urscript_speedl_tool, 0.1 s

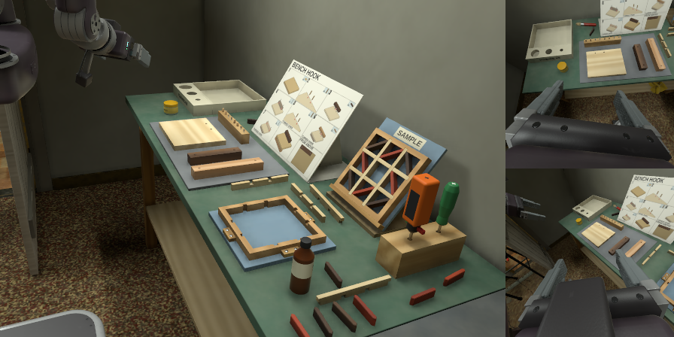R -278 254 1024, 12 47 87, 98 7 -17, 94. L -454 308 1435, 64 71 29, 21 20 -96, 94. Base. Camera 637, 3 45 89, 100 -6 0

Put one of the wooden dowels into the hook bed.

speedl(in_tool([0.004, -0.001, 0.009, 0.00, 0.00, 0.00]), a=5) # right
rq_move(0) # right
speedl(in_tool([-0.002, -0.008, 0.009, 0.00, 0.00, 0.00]), a=5) # left
rq_move(0) # left
set_base([0.068, 0.179, -0.12])
